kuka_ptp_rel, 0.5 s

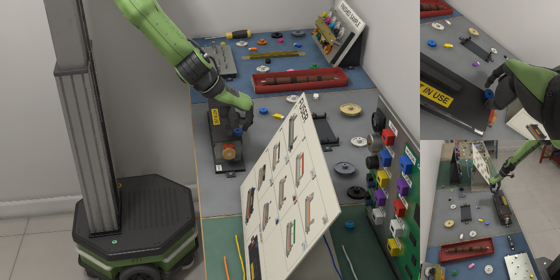R joints -53 91 76 13 94, 362 -596 98, 0 1 -100, 100 -5 0, 14, tips 7 26 124, 24 66 126, 6 45 70, -10 41 61. Torso joints 834. Base. Camera 176 -1815 843, 8 84 -53, 99 -13 -6

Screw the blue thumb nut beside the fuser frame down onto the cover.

PTP_REL {A1 -0.04, A2 0.06, A3 0.02, A4 -0.03, A5 0.07}
GRIP(0.0)
SET_thumb({thumb_x 14.1, thumb_y 14.0, thumb_z -0.8})
SET_index({index_x -6.9, index_y -16.3, index_z -4.0})
